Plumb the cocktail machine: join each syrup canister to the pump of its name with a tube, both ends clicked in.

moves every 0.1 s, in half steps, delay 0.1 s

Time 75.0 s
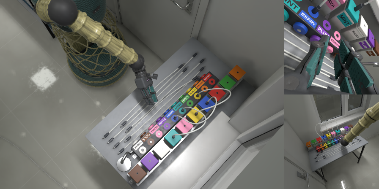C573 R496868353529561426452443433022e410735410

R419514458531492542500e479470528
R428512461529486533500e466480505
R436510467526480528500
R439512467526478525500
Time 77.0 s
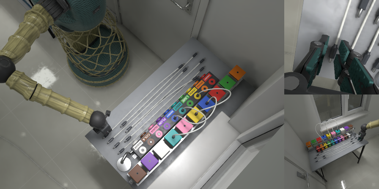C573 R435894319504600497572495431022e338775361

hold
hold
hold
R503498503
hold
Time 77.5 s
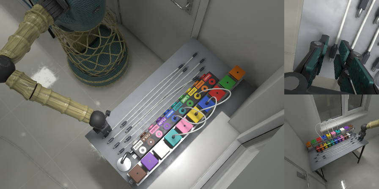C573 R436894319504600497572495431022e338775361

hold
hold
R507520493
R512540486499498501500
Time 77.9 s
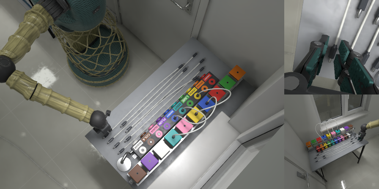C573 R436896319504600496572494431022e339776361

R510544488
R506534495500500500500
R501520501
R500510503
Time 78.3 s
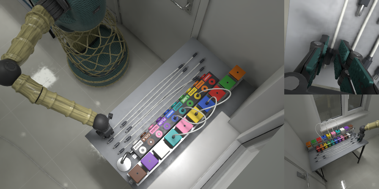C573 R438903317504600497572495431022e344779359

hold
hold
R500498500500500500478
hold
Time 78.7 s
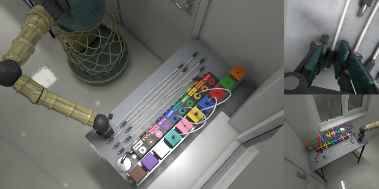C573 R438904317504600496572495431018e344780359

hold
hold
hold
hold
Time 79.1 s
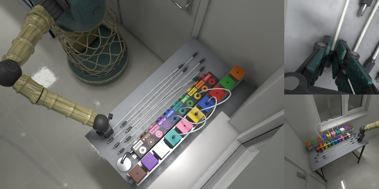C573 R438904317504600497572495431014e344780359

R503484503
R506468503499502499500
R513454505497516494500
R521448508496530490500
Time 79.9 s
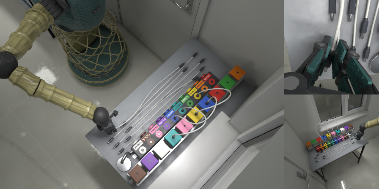C573 R446888319514598486540482410014e345766365

R551468510484546480500e561430541
R553470510482544478500e583422550
R551476510481542480500e600424559
R548480507481538480500e615426570
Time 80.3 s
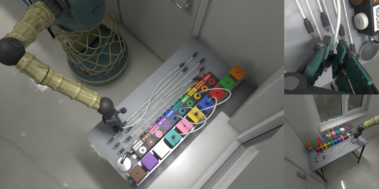C573 R457882321521592468506466406014e361751376

R544486505482532481500e624434576
R538488505484526483500e610452570
R534492507485522484500e575476545
R532492505485520484500e525502506
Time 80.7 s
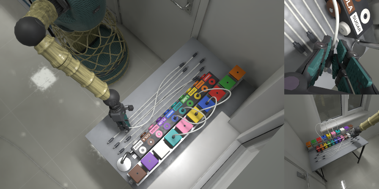C573 R466879322525583450480454413014e383740389

R538492502482522478500e481528466
R545492501478522471500
R552490500476520465500
R558490500473516460500
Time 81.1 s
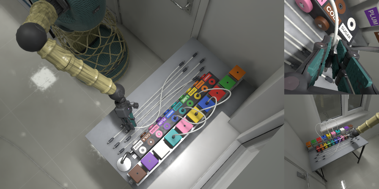C573 R475878322530571436461449424014e379748380

R559490502473512454500
R561492500477508450500
R561494497480502447500
R562496496483498447500
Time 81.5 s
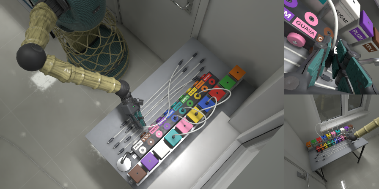C573 R488877323546546424439455435014e375767366

R560498493487494446500
R560502490490492446500e491604450
R557504487494490445500e496602457
R556504483497488445500
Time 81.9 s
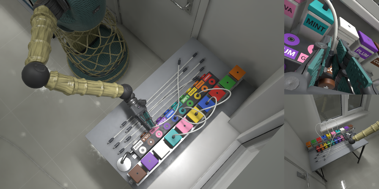C573 R502877321563520425428477434014e374788356

R546504479500488450500
R535506478501490460500e494584476
R520504484502494473500e489564483
Re492536491
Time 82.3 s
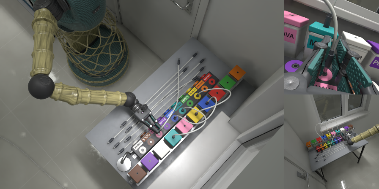C573 R510878318571501429429499429014e373805351

R499500496
hold
R500500500500500500500
R500502500
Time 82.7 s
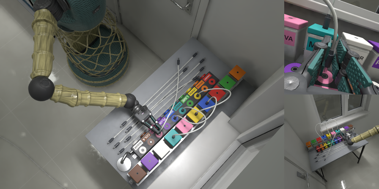C573 R510878317571500430430500429014e372806350

R497508497500500497500
R496516496
R497520497
R499520499
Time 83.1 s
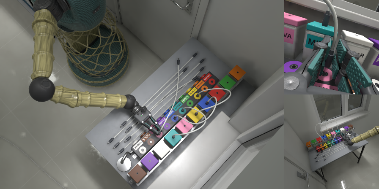C573 R509881316571499430430501429014e372809350

R500520500
R500522500501500501500
R501528499503500503500
R501534499504500504500
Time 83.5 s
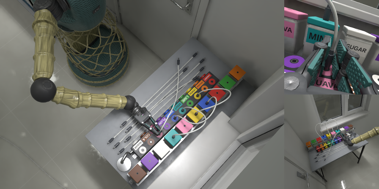C573 R509884316571499430430501429014e373811350

R501536499
R501542499505500506500
R500536497
R500534497
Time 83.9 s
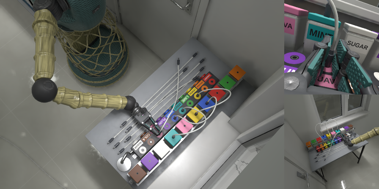C573 R509885316571498430430500429014e374812350

R499516499504500502500
R499500499503500500500
R500496500
R500496500500500500500
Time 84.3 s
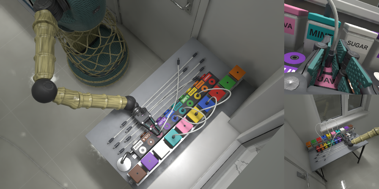C573 R509885316571499430430501429014e373812350

hold
hold
R500496500500500500510
R499496501500500500508
hold
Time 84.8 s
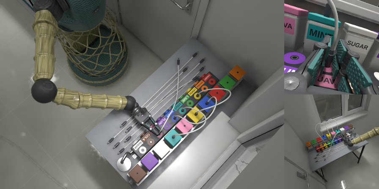C573 R509885316571499430430501429022e373811350

hold
hold
hold
R497500506
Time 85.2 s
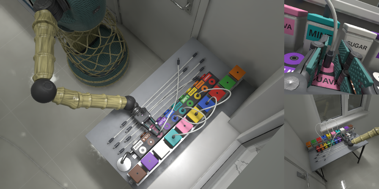C573 R509885316571499430430501429022e373811350

R480500522
R463500543503500500500e477490499
R464496573516496502500
R477490598530490505500
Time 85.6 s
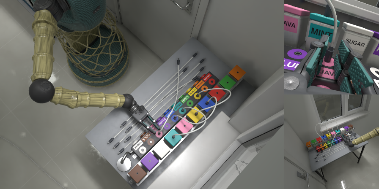C573 R504885323571501430430502429022e368809349

R500488613541486511500
R518488615546486514500
R534490614549486517500
R541492613549488520500e535430522
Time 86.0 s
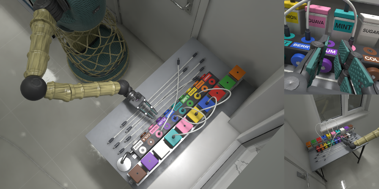C573 R504883346576526441436519426022e365800351

R544492613549490523500e554416531
R546492613549492525500
R548494609546498528500
R548496603543502531500
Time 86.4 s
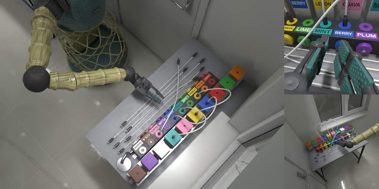C573 R513882369572556460435534432022e379782359

R548498598540508531500
R544500593536512529500
R546500592535518528500e596452564
R550502596533524529500e593482552
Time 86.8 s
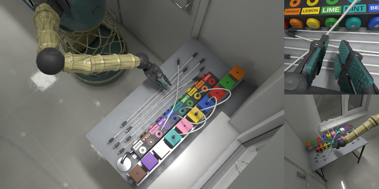C573 R523882390555579474424536446022e400767374

R551510600535528531500
R554514603533532529500
R554520601533534526500
R554534598530536523500
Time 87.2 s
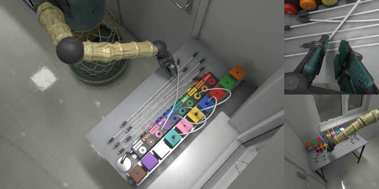C573 R535884411533593486408528473022e421770383

R544546579528536521500
R528550550522530515500
R512540524515520508500
hold
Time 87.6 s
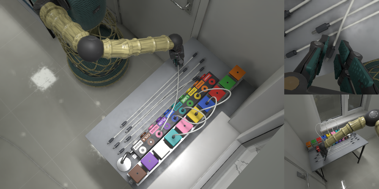C573 R543894426517599499401517502022e434781387

R500502500503502500500
hold
hold
R496524501499506499500
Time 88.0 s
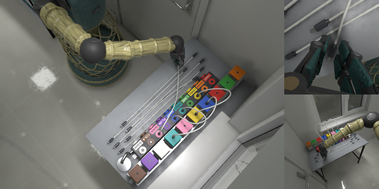C573 R543894427517599500401517503022e434781386

R491544505499510499500
R496546504
R503534500
R504522499500502500500
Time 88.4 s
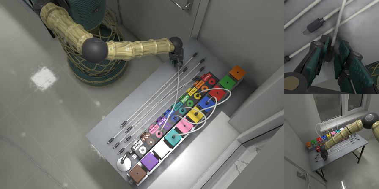C573 R542902427517598498402517507022e437784387

R503512500
hold
hold
R500500500500500500478
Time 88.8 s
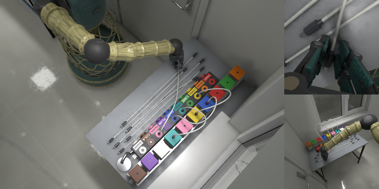C573 R543905427517598498402517508022e438785388

hold
hold
hold
hold
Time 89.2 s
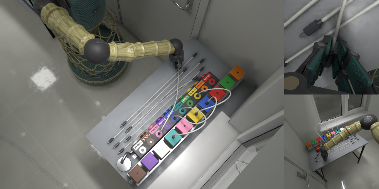C573 R543905427517598498402517508014e438785388

hold
hold
R499500501
R497500500
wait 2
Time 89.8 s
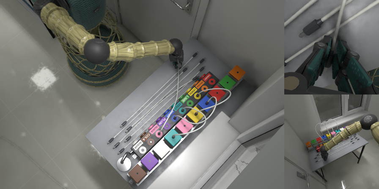C573 R542905427517598498402517508014e438785387

hold
R499476496
R493450487499498499500
R482428470487492493500
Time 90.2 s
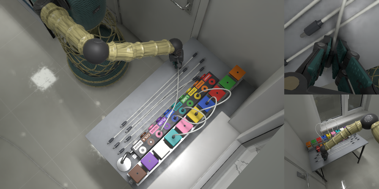C573 R542900426518598498402518508014e435782387

R474424453473486487500
R469426438464480482500
R465434428460478480500
R463442420457478480500
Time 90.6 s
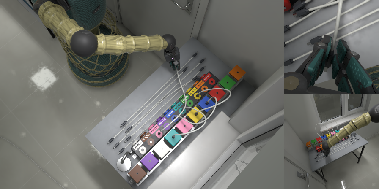C573 R535884413532592478405530489014e424764390

R461448418457478480500
R463454417457476480500
R463456414457476480500
R461460410458476479500
